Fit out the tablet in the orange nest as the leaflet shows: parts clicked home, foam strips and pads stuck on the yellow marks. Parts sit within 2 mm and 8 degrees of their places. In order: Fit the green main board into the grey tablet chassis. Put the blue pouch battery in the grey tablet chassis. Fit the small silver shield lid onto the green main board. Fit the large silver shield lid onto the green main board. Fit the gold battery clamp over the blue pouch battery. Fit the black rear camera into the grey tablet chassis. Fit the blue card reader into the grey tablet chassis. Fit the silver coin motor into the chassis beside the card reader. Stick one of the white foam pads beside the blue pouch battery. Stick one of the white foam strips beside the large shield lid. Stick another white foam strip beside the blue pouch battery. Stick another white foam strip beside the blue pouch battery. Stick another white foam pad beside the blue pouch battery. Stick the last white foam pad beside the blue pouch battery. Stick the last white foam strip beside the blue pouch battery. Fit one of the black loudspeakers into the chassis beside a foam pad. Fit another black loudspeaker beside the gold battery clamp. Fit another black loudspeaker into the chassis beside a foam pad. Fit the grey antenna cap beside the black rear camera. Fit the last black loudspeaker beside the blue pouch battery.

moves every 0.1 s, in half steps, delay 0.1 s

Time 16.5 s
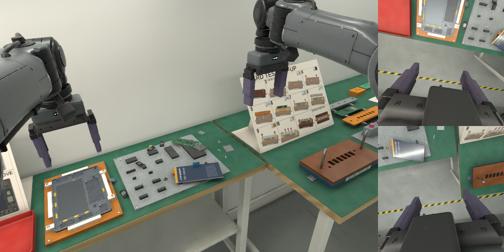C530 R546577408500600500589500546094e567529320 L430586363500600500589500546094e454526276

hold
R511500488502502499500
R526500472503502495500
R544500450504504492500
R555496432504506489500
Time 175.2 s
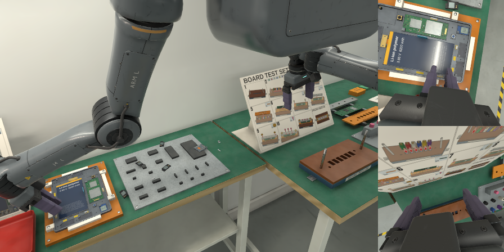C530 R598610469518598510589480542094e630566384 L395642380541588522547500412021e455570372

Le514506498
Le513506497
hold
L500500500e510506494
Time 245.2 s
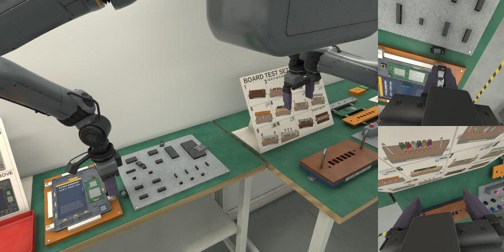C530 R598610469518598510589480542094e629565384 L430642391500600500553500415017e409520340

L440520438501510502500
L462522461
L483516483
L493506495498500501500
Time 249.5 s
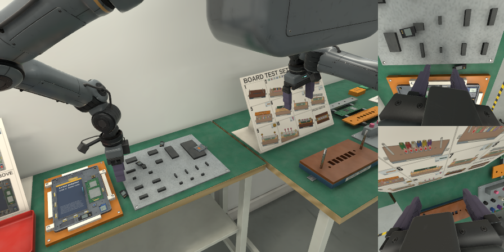C530 R598610469518598510589479542094e630566384 L435642416500600500525500403047e411529360

L553500607500518500500e535524604
L553500607500516500500
L552500608500516500500
L552500605500518500500
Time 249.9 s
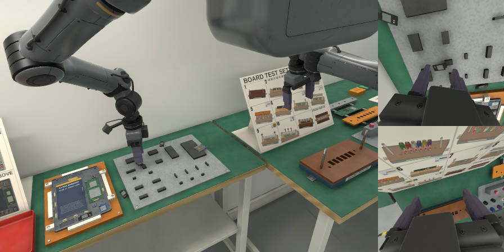C530 R598610469518598510589479542094e630566384 L447642440500600500512500401047e419535382

L552502605500516500500
L550506602500512500500
L540506581
L528506555
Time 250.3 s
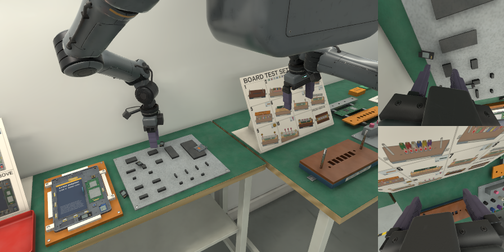C530 R598610469518598510589479542094e630566384 L458643463501600500500500400047e434538404

L512504524
L502500506501500502500
hold
hold
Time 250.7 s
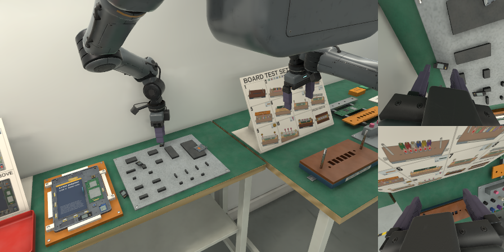C530 R598610469518598510589479542094e630566384 L462644471500600500500500400047e441538410

L494516502
L488532502
L493532501
L499524498
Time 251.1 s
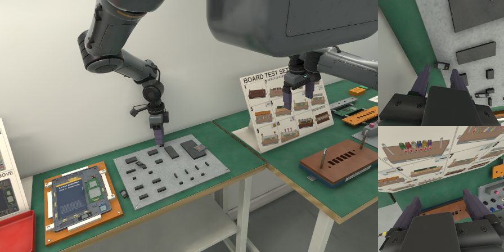C530 R598610469518598510589480542094e630566384 L460648471500600500500500400047e443540411

L500518500
L500512500
L500506500
hold
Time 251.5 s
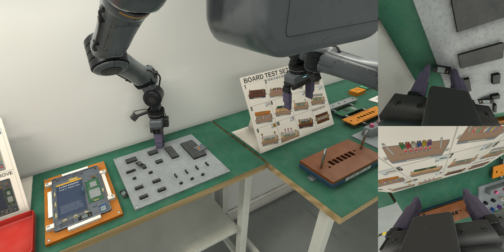C530 R598610469518598510589480542094e630566384 L460651471500600500500500400047e445541411

hold
L500502500
L500500500500500500485
hold
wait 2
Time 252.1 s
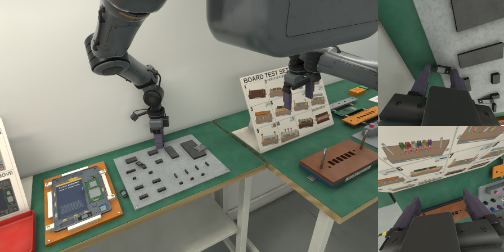C530 R598610469518598510589480542094e630566384 L460651471500600499500499400047e445541411

hold
hold
L500498500
L500492500
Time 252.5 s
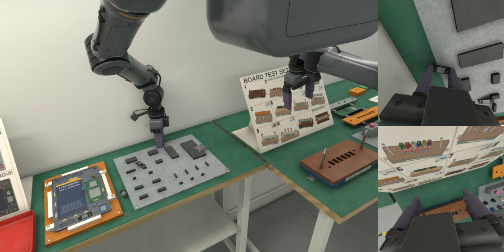C530 R598610469518598510589480542094e630566384 L460651471500600499500499400036e445541411

L498482501
L498472501
L500468500
L502478499
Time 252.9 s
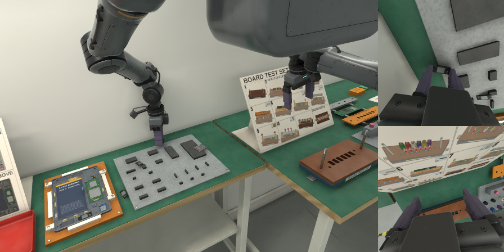C530 R598610469518598510589480542094e630566384 L460647471500600500500500400036e443539411

hold
hold
hold
L483496489500482500500
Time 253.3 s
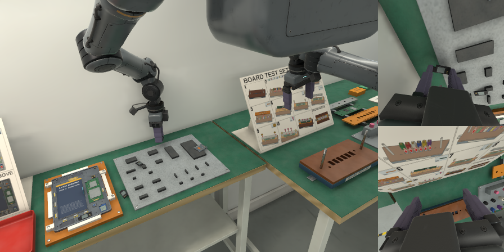C530 R598610469518598510589480542094e630566384 L460645471500600500500500400036e441538410

L461492473500462500500
L437494456500446500500
L426496450500432500500e448500439
L421498446500426500500e451498436
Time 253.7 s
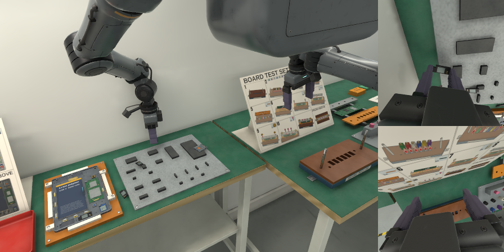C530 R598610469518598510589480542094e630566384 L453643466500600500525500403036e435539403

L422500445500426500500
L422502445500426500500
L422502445500428500500
L420500445500428500500
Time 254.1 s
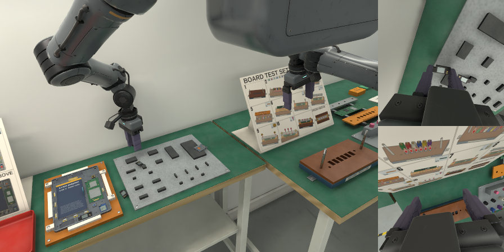C530 R598610469518598510589480542094e629565384 L435643454500600500573500432036e425539389

L421500446498426501500
L422500445498426501500
L422500445501428502500
L421500444501426502500
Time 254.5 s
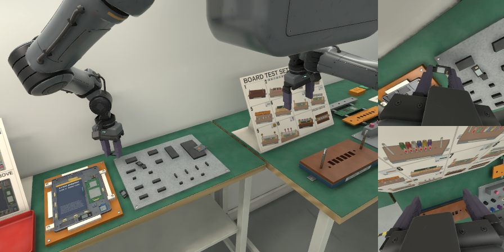C530 R598610469518598510589480542094e630565384 L418643441500600499598500482036e420539377

L421502444500428500500
L422508448500438500500
L426512450500450500500
L442514460498472501500e494494492
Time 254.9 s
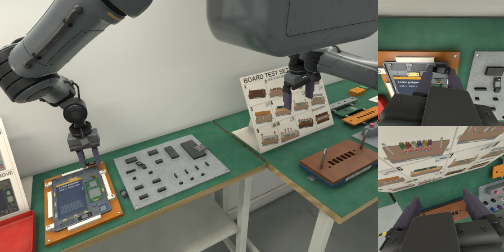C530 R598610469518598510589480542094e630565384 L400644429500600499594501534036e417538368

L461514473
L480508488500500500500
hold
hold
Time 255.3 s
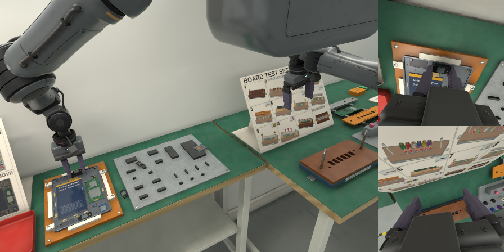C530 R598610469518598510589480542094e630566384 L391646423500600499589501546036e416538367

hold
L500504500498500501500
L500508500497500500500
L500508500497500500500
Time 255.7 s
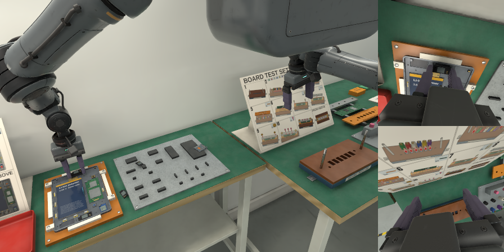C530 R598610469518598510589480542094e630566384 L391647423499600498589501546036e417538367

L500506500500500500510
L500502500500500500505
hold
hold
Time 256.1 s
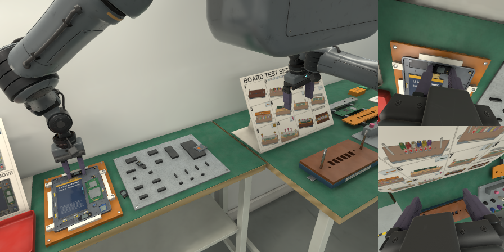C530 R598610469518598510589480542094e630566384 L391648423500600497589502546037e417538368

hold
hold
hold
L500496500
L500490500500500500460
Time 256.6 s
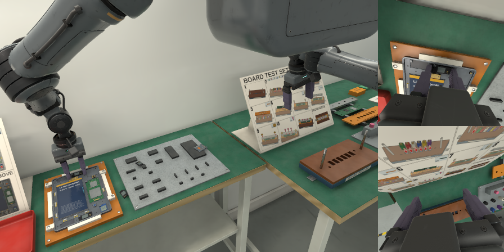C530 R598610469518598510589480542094e630566384 L391648423500600497589502546041e417538368

hold
hold
hold
hold
